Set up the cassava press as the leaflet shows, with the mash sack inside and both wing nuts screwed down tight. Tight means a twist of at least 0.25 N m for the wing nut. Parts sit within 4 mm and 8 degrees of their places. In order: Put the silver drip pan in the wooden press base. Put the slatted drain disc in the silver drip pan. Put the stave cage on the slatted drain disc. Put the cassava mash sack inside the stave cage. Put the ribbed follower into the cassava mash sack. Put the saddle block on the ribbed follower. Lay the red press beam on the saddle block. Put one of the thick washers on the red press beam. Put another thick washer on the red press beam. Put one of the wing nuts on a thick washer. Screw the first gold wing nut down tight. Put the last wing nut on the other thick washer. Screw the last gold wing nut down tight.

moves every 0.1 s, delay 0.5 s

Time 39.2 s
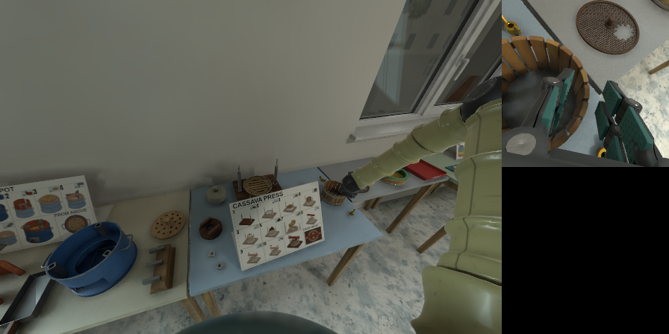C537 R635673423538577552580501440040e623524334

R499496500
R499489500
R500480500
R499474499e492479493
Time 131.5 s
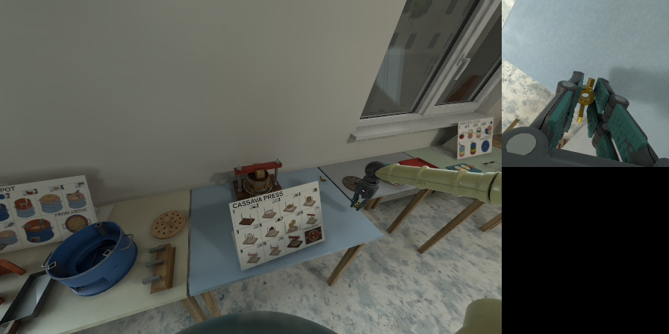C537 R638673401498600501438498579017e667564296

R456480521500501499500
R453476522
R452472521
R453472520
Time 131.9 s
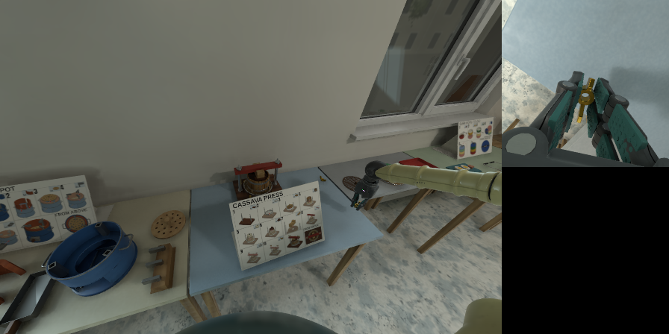C537 R638673401498600501438498579017e667563296

R454473521500501500500
R455473522
R457474521
R458473522501501500500
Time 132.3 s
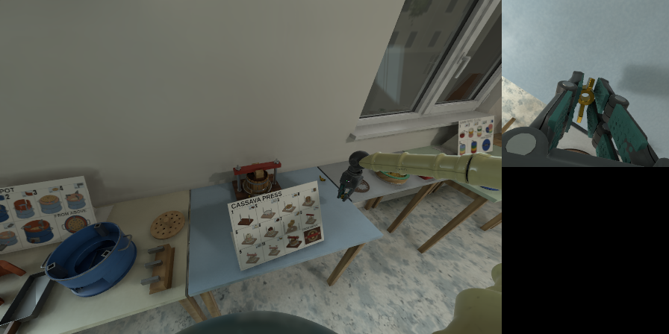C537 R617664410499600501439498579017e658556307

R459474522
R458475522500501501500
R456474522
R453473521
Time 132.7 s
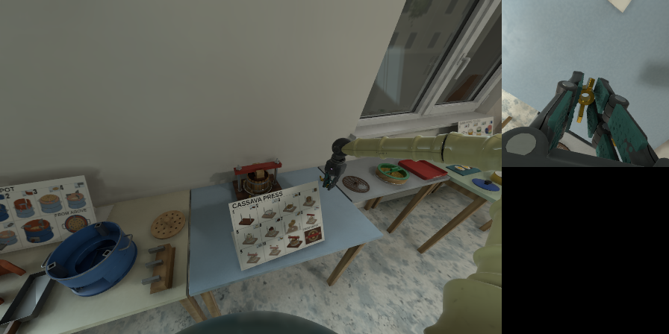C537 R599652419499600501440499580017e649548319

R454475521501501500500
R455478522
R454480523
R453482523
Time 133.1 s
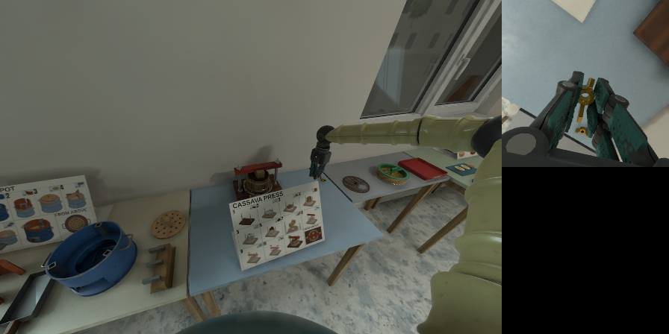C537 R581641429498600500441499581017e638541329

R455486521501501499500
R460490518
R466494516
R473498513
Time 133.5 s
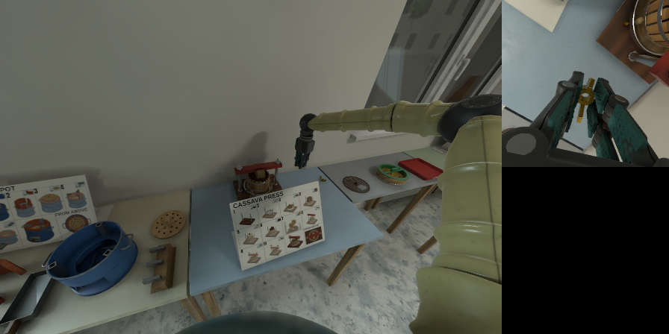C537 R561630438498600501441498581017e623536340

R479502510
R484502507
R491501504
hold
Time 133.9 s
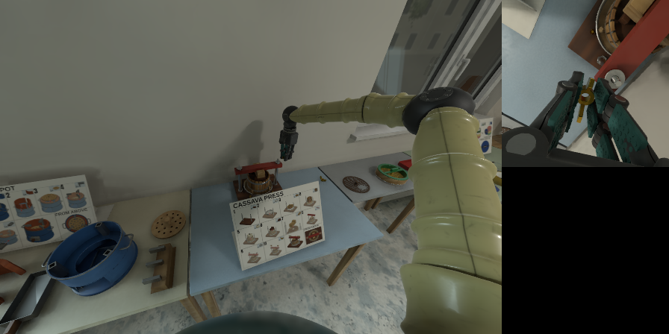C537 R542625447499600501442499582017e607535349

hold
R500499499
hold
R500501500500501500500
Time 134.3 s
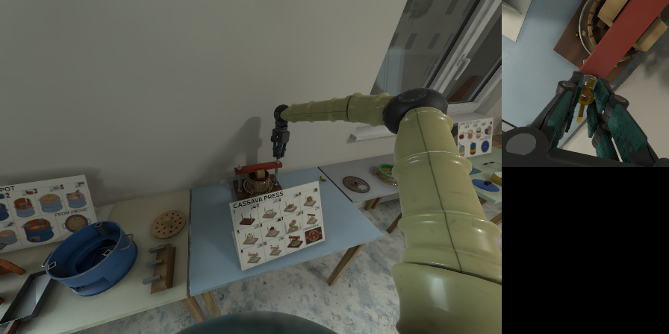C537 R534626451499600501442499582017e598536354

R500504501
R500507501500500501500
R500508500
R500508500
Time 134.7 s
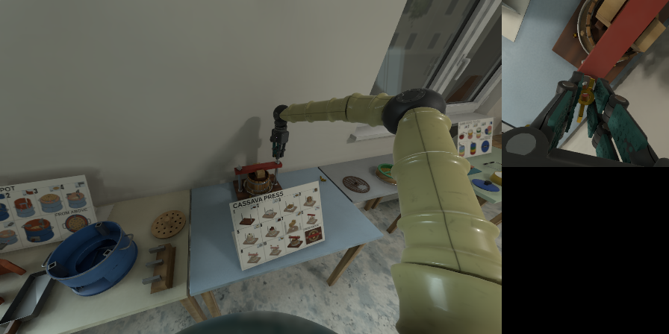C537 R534626451499600501442498582017e597536354

R500506500
R499503499
R499501499
hold
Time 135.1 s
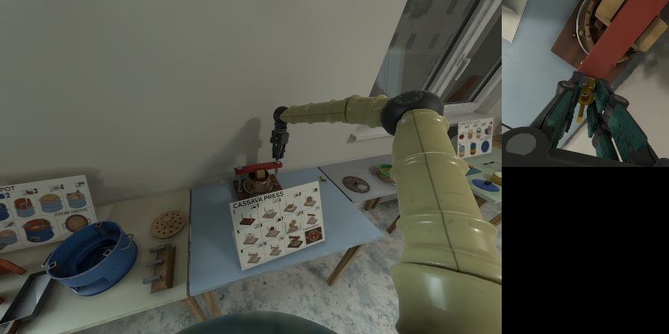C537 R534628452498600501443498582017e598537354

hold
R499502499
R500505499
R499506499
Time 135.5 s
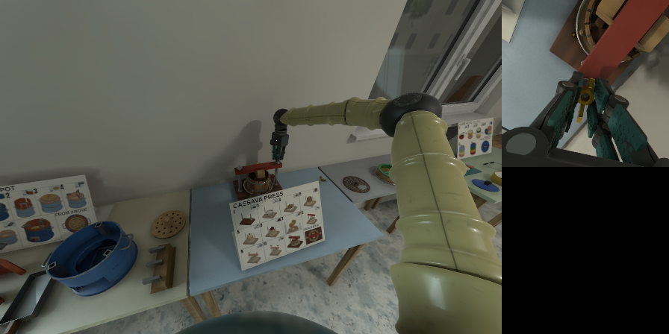C537 R534631452498600501443498582017e598539355

R499505499
R499503499
hold
hold
R499502499500522500500e494492500
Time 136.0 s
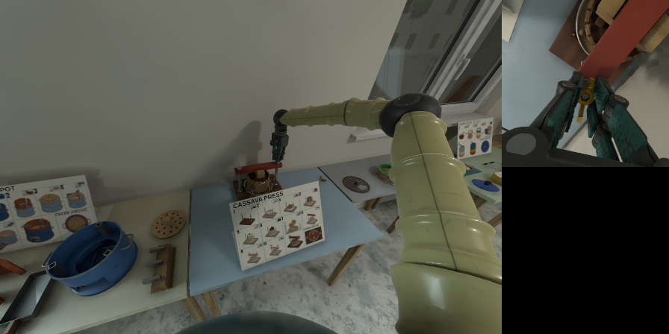C537 R534632452498600502443498582017e598539355

R499502499500544500500
R499501499500552500500
R499501499500553500500
R500501498500553500500e488486499
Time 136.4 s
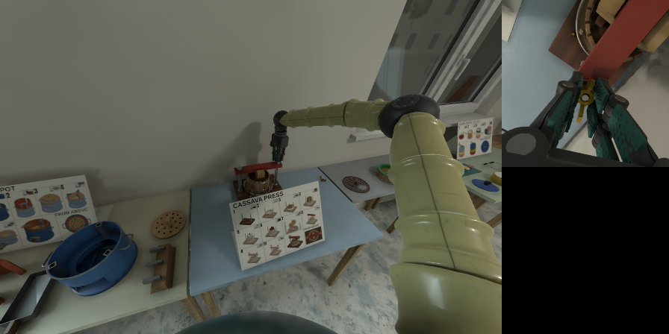C537 R534633452498600502443498582017e598540355

R500500498500553500500
R500500498500554500500
R500500498500554500500
R500500498500540499500e486488499
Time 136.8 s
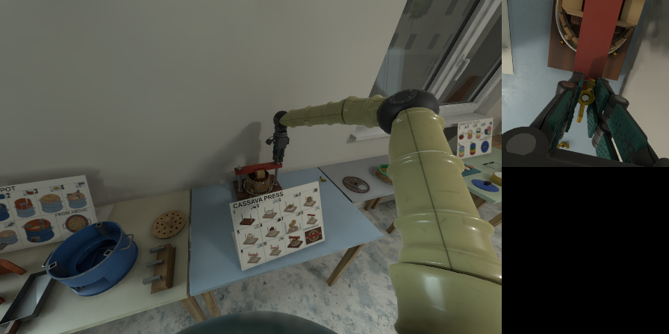C537 R534633452498600501491498600017e595536355

R500499498500517499500
hold
R500499498
R500500498499501500539
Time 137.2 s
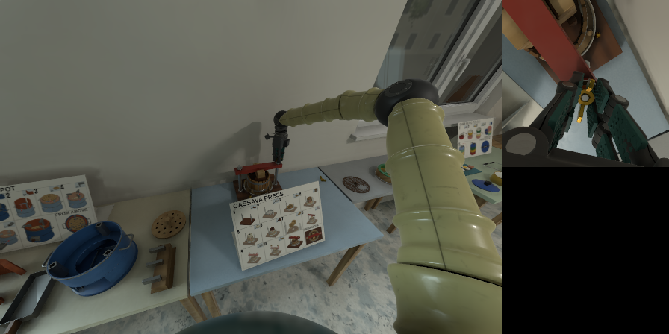C537 R534633452498600501565500576017e590531354

hold
hold
hold
hold
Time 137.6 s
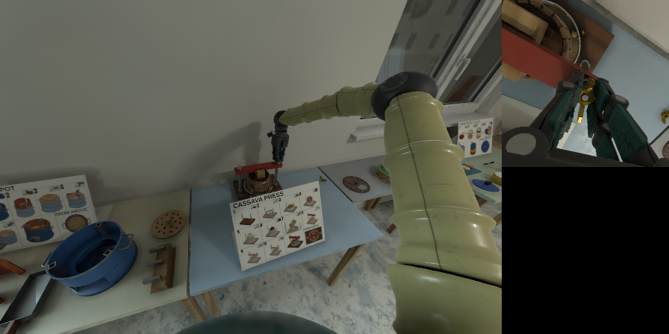C537 R534633452498600502587501549017e587527354

R501495489501497500500
R503489475501494500500
R502488469501494500500
R498494471500494500500
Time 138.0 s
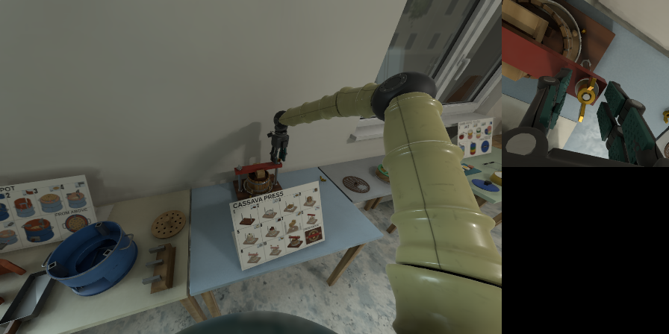C537 R534633452498600501588501548055e587528354

R491500479499493500500
R485501488499493500500
R480500497499493500500e487498505
R475500505500493500500e481502509
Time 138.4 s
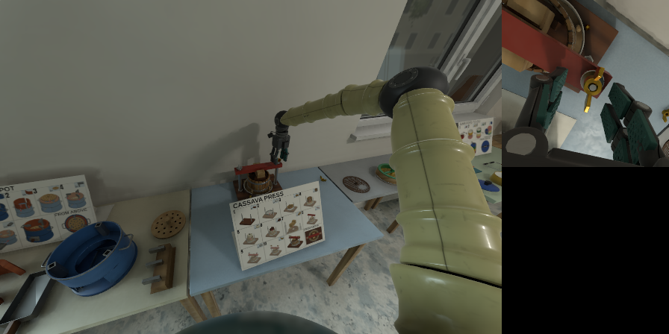C537 R535631446498600502585501552056e591524351

R473500514500493500500
R475500521500493500500
R482500525500493500500
R488501525500493500500
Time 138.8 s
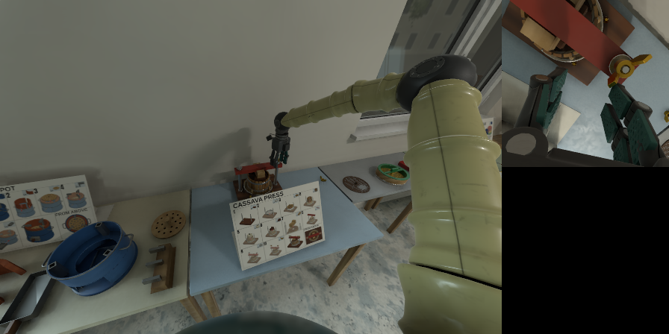C537 R532630437498600502580500560056e594519347

R498500523500493500500
R505499520501493500500
R514500513501494500500
R522500506501494500500
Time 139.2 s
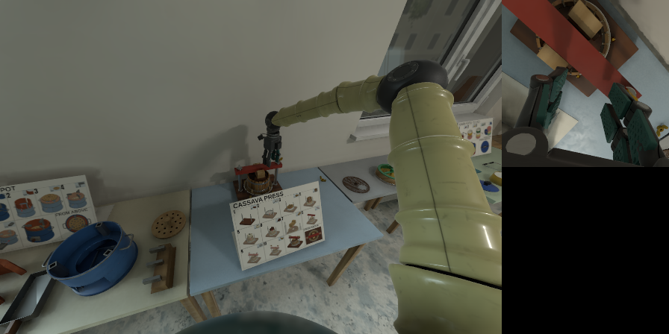C537 R521630443498600502573500568056e585523352

R528500497500493500500
R531500489500493500500
R530500482500493500500
R527499477500493500500e529489484
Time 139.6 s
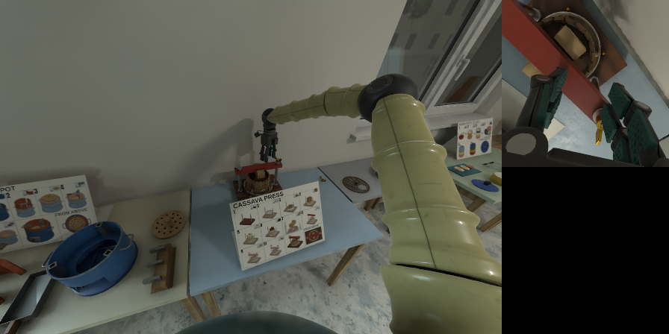C537 R520630452498600501566500575055e580530357

R519499475500493500500e525488484
R511499474500494500500
R501500477500494500500
R493500482499493500500
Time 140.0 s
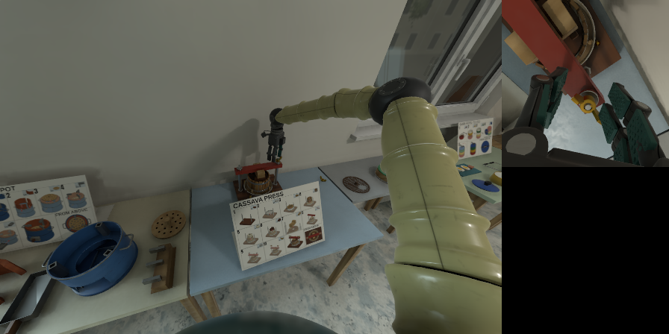C537 R531630452498600502558500581056e589530354

R483500487499493499500
R475499494499493499500
R470499502499493500500
R469500508500493500500
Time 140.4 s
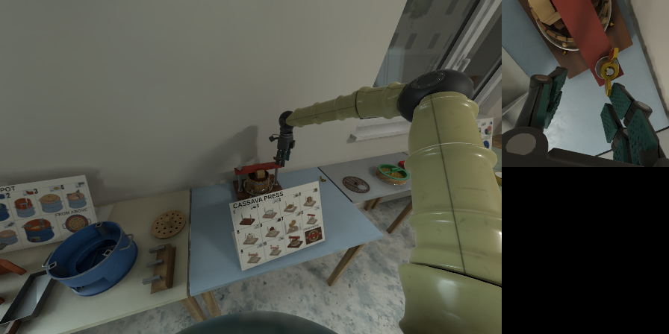C537 R539630442498600503549499587056e601525348

R472501514500493500500
R477500518500493500500
R487500520500494500500
R495499520500494500500
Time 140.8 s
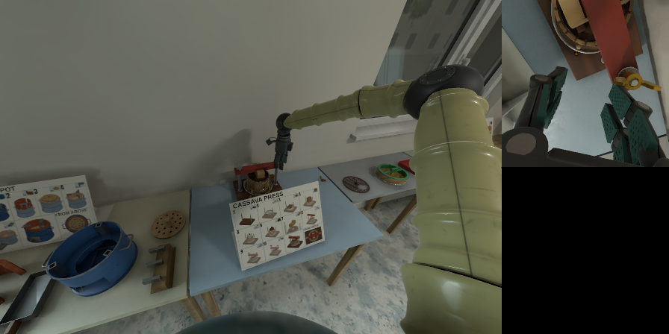C537 R534630436498600502540498592056e600524347

R507500518500493500500
R516500515501493501500
R526500509501493501500
R532500504500493500500e518501494
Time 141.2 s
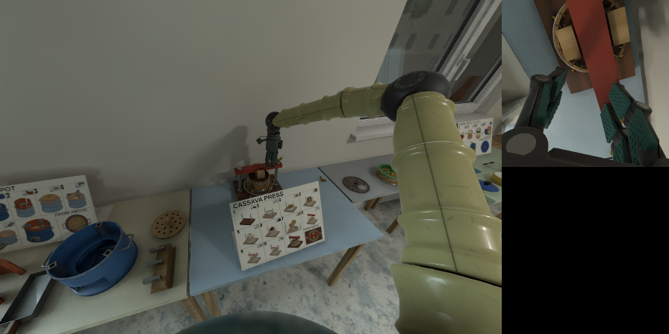C537 R522630442499600502530499595056e591527353

R535500498500493499500
R534500492500493500500
R528500486500494500500
R522499482500494500500
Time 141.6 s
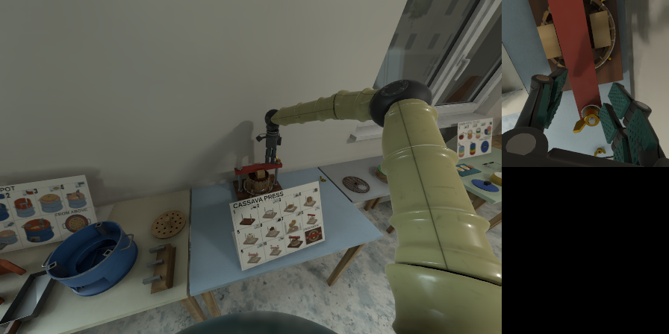C537 R524630449498600502521499598055e589532355

R512499480500493499500
R501499480500493499500
R490500482500494500500
R480500484499494500500
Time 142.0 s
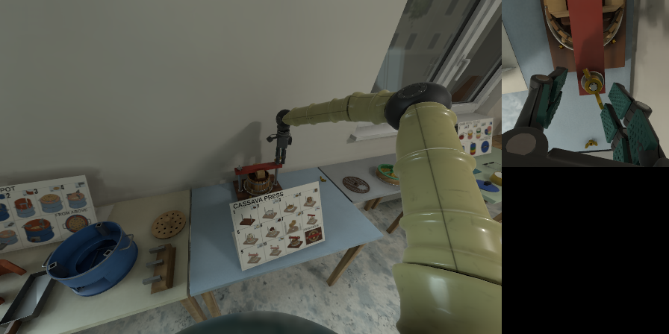C537 R539631449498600502510498599056e599533352

R473500489499493500500
R468500494500493500500
R468500500500493500500
R472499506500493500500
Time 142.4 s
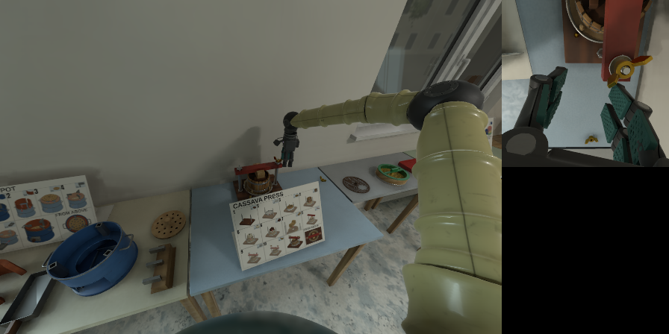C537 R544631441498600502500498600056e607531347

R480500512500493500500
R487500516500493500500
R497500520500493500500
R508500521500493500500
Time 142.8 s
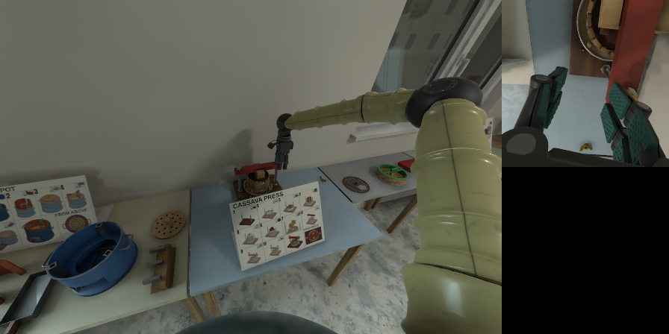C537 R534631436498600502490498599056e604529348

R518500520500493500500
R527500518501493500500e507507500
R532500513501494500500e512505497
R534499508500494500500
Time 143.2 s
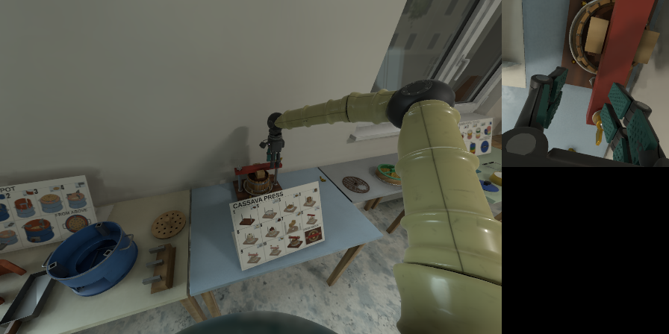C537 R525631440498600502481498598056e596532353

R531499500500493500500
R526500494500493500500
R519500488500494500500
R510499483500494500500
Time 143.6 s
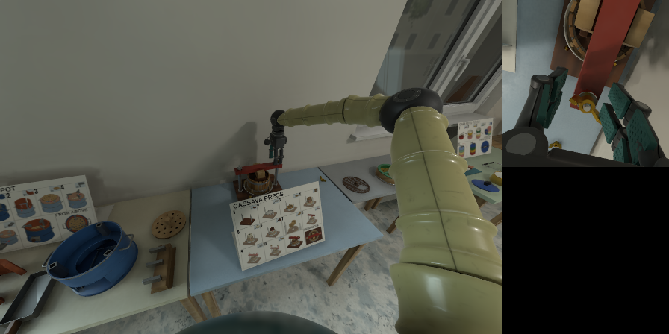C537 R530631449498600501471498596055e597536354

R499499478500493499500
R490499477500493499500
R481500478500493500500
R474500481500493500500
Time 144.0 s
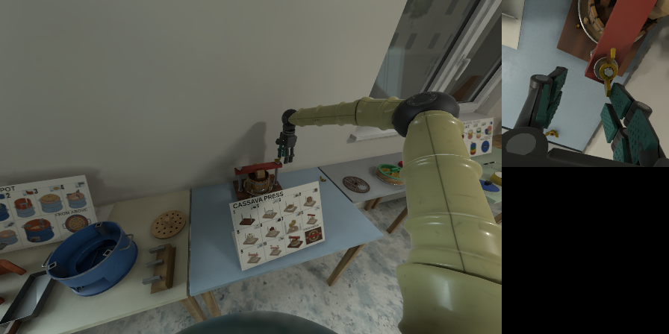C537 R545631451498600502460498592056e605538351

R471499487500493500500
R471499493499493500500
R476500501499494500500
R481500509500493500500
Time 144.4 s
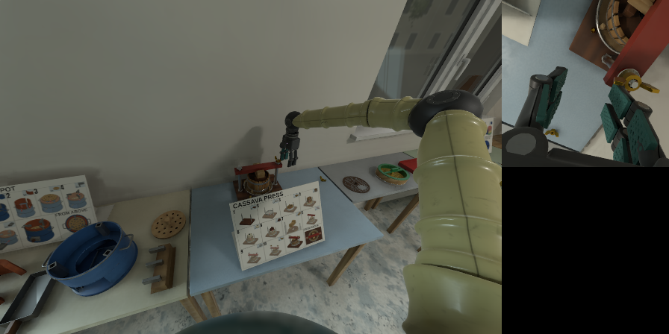C537 R546631442498600502451497587056e611535347

R489500517500493500500
R497500522500493500500
R507500526500493500500
R515501528500493500500
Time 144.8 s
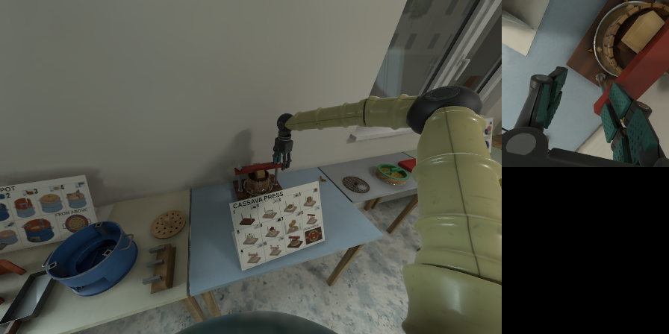C537 R535631437498600502442497582056e608534348

R513505521501490500500
R503510511501485500500
R497509504500473500500e497509504
R497503501500459500500e502507501
